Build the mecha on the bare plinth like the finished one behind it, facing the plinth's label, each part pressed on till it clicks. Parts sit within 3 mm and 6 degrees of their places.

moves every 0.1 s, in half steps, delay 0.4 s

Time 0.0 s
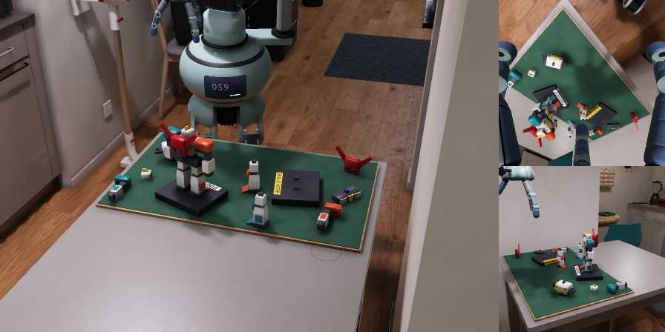C530 R450625661500600500600500502142t500418647i571541647m429541647e476527736

hold
B502502500
B507506500
B514512500
B521518500
B527524500
B532528500
B536532500
B538534500
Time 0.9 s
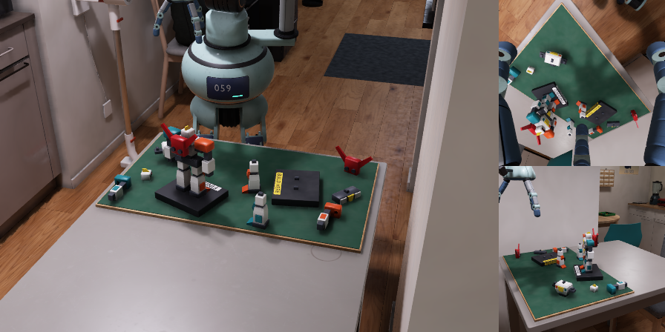C530 R452625659500600500600500502142t500418647i571541647m429541647e479527733

B540535500
B540535500
B538534500
B536532500
B533529500
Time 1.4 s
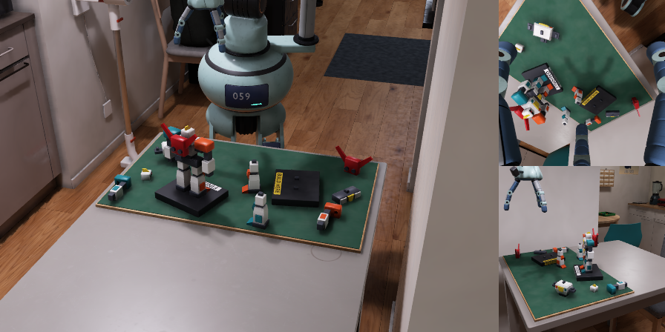C530 R469625641500600500600500502142t500418647i571541647m429541647e495527716

B529525500
B523520500
B517515500
B510509500
hold
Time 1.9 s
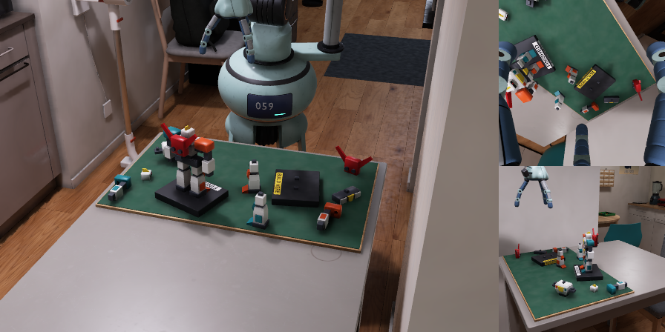C530 R489625619500600500600500502142t500418647i571541647m429541647e513527697

hold
R497492503t500502500i498499500m502499500 B500500500
R500484500t500512500i490494500m510494500
R504490491i490494500m510494500
R503500487500498500500t500510499i491495499m509495499
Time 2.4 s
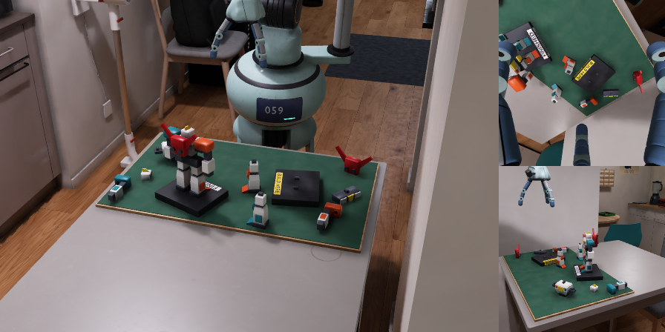C530 R495625613499600500600500502142t500418647i571541647m429541647e520527689

R501512484500496500500t500507499i491495499m509495499
R503522483500494500500t500506500i490495500m510495500
R504530481500492500500t500506500i489494500m511494500
R502534481500492500500t500506500i489494500m511494500
R502536481500492500500t500507500i490494500m510494500
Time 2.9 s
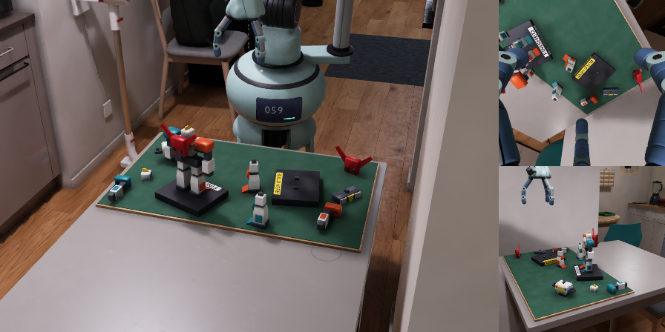C530 R495624612500600500600500503120t500431646i559534647m441534647e520527688

R502538481500490500500t500508500i490494500m510494500
R504538479500488500500t500508500i490494500m510494500
R504538481500490500500t500509500i490494500m510494500
R502538481498490500500t500509500i490494500m510494500
R502536481498488500500t500512500i490494500m510494500
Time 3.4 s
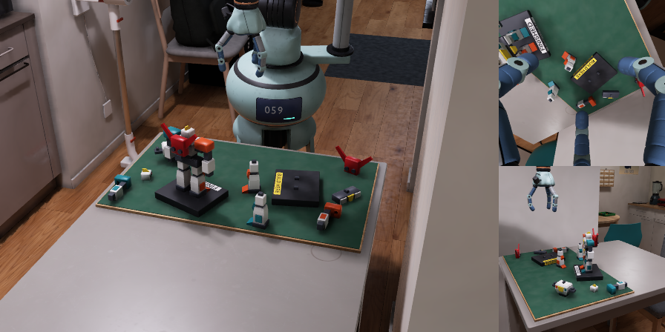C530 R496632607500600500600500510093t500440646i545526647m455526647e518529681

R502538481500488498500t500512500i490494500m510494500
R502538481500488498500t500512500i496497500m504497500
R502538481500488500500t500512500i496497500m504497500
R504538481498488500500t500512500i497498500m503498500
R504538481498488500500t500510497i484491494m516491494
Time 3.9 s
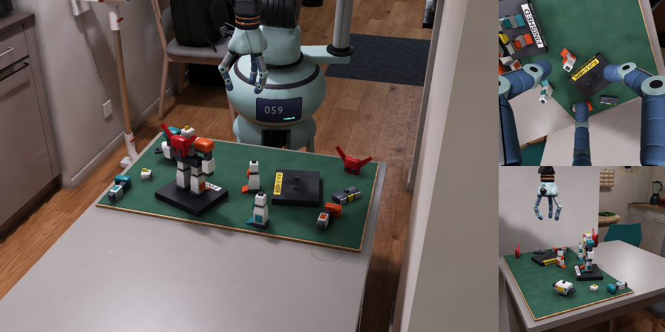C530 R497643601500600500598500522057t500457647i529517647m471517647e516531672

R502538481500488500500t500503500i498499500m502499500
R502536481500488500500t500512496i485492493m515492493
R502538481500488500500t500499502i506504503m494504503
R502538481498488500500i506504502m494504502
R502538481498488500500
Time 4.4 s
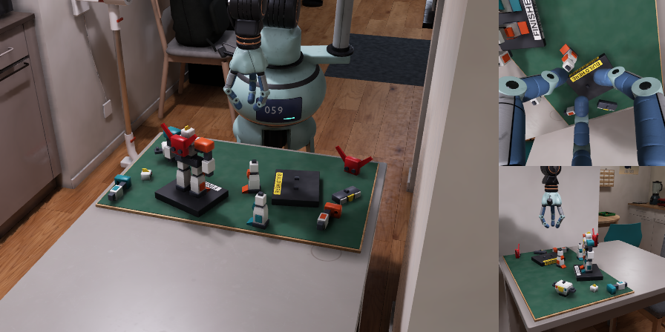C530 R497653596500600500595500532027t500475645i517510644m483510644e514535662

R502536481500488500500
R502536481500490500500
R503534483498492500500
R503534485500492500500
R503530485500492500500
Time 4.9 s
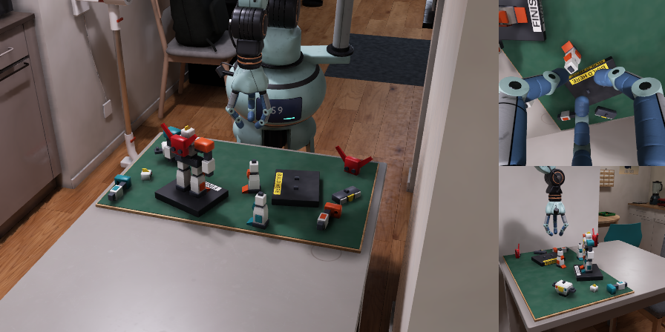C530 R498664591500600500590500543034t500474647i521512646m479512646e513540653

R503526487498494500500
R502524491500496500500
R500522492500496500500
R500520492500496500500
R501518494
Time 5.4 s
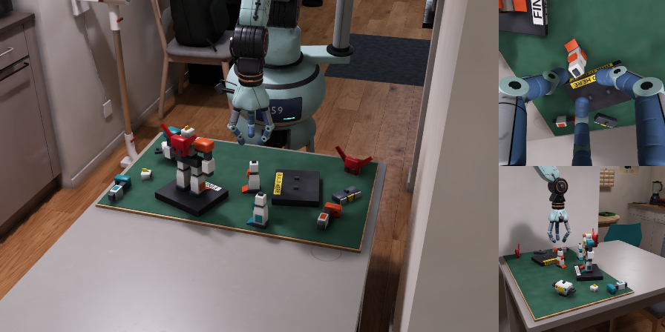C530 R499673586500600500586500550035t500474647i522513646m478513646e512546645

R501516496500498500500
R500514498
R500508498498498498500
R500502500
R500498500500500500500
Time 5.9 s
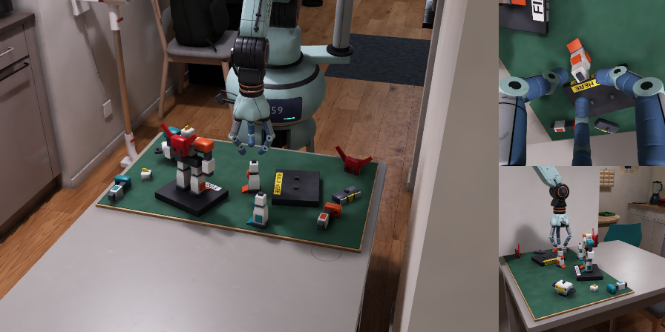C530 R499678584500600501585500553035t500474647i522513646m478513646e511550641

hold
R500500500
R500502500
R504512499
R507522496500500502500
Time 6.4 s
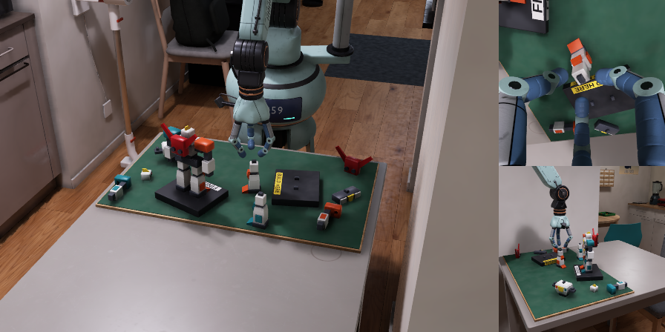C530 R499679584500600500584500554035t500474647i522513646m478513646e511551640

R507528496
R507532496500500502500
R504530499
R502526502
R500518500
R500510500t500506499i496498500m504498500
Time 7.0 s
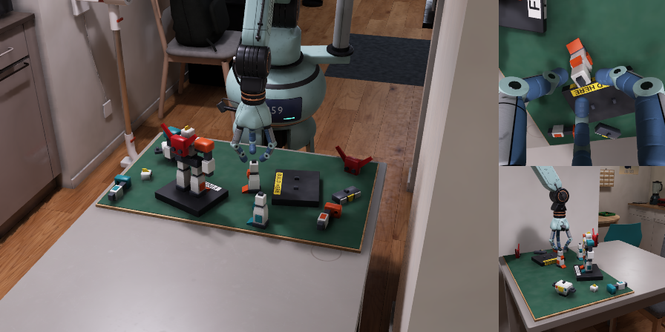C530 R500684584500600500584500554035t500474647i522513646m478513646e511553637

R500504500
Rt500506500i496498500m504498500
Rt500504500i496498500m504498500
Rt500504500i496498500m504497500
Rt500499500i496497500m499500500
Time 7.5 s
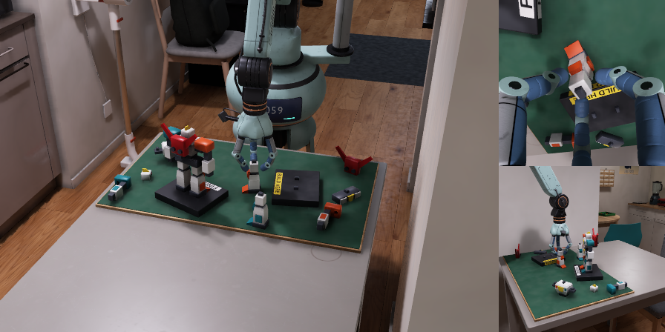C530 R501689583499600500584501554034t500475647i522513646m478513646e511556634

Ri496497500
Ri496497500
Ri496498500
Ri496498500
Ri496497500
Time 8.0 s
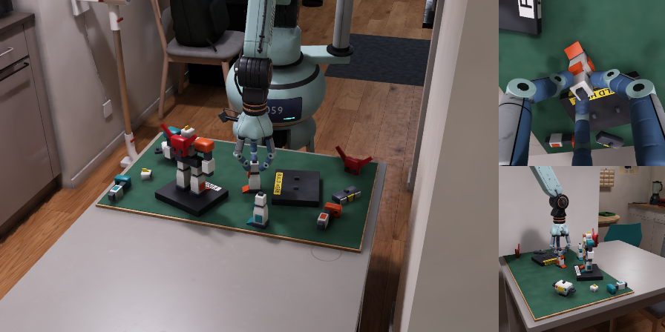C530 R501690583499600500584501554023t500480647i516509646m482511647e511556634

Ri496497500
Ri495497500
Ri495497500
Rt500501499i498499499m501499499
Rt500505498i495498497m506497498
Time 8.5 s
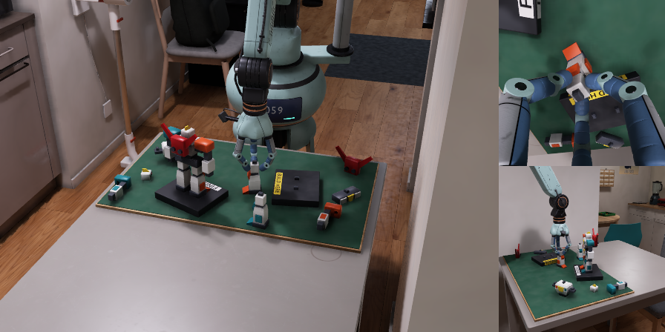C530 R501690584499600500584501554021t500479647i510506647m481511647e511556634

Ri496498497m506496498
Rt500505499i496498497
Rt500505499i495497497m506496498
Rt500506498i494497496m507495497
hold
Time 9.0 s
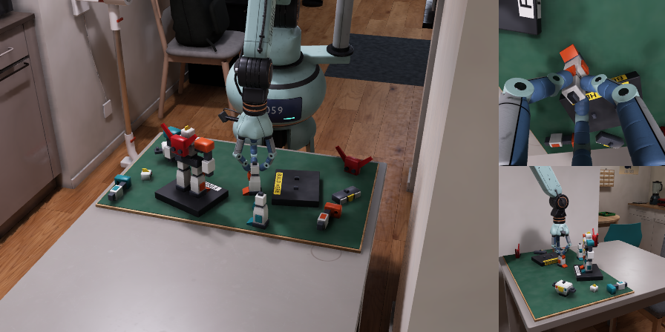C530 R501690583499600500584501554016t500480646i506503647m481511646e511556634

R500494500i494496496
R507470503500502500500m508495496
R522444506498504500500t500506497
R558442514498510500500
R591454524498516498500t500507497m508494496
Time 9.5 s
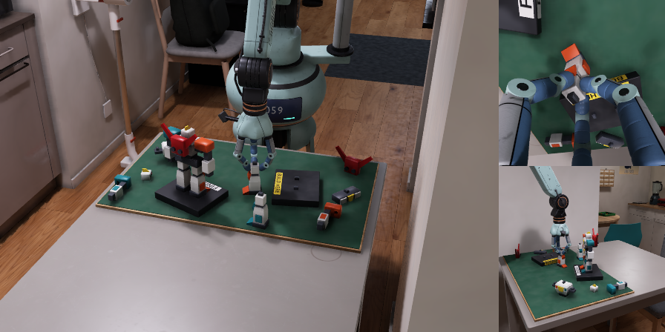C530 R501690583499600500584501554013t500482646i505503645m483511646e511556634

R604476527496518499500
R600494526496518499500t500508497i492496496m509493496
R576510521498514498500i492496495m509493495
R548520512500508498500
R524516505m510493495
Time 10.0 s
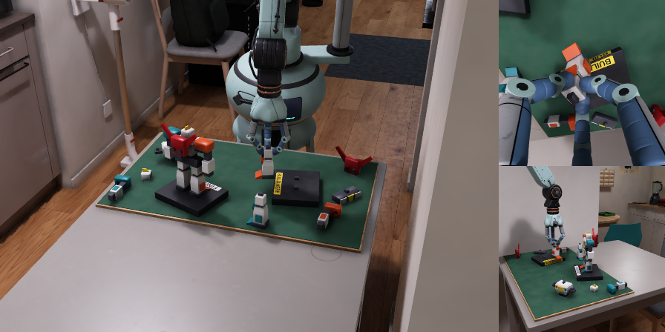C530 R512678586499600499588502547013t500482646i505503645m483511646e517548642

hold
hold
hold
R498502500496500501500
R496504501494500501500
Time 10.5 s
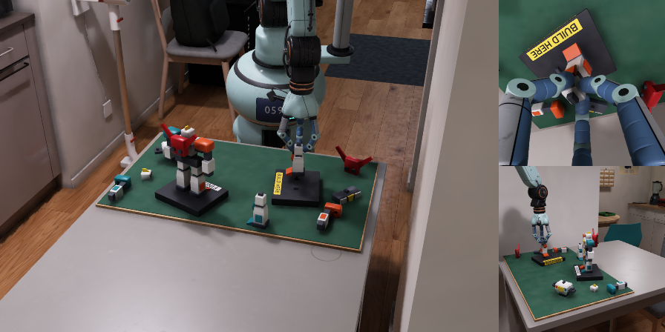C530 R530680591499600496593502538012t500482646i504503645m483511646e525547644

R497508503494502501500
R496510501
R498510500498500500500i493496496
R500510500
R500510502
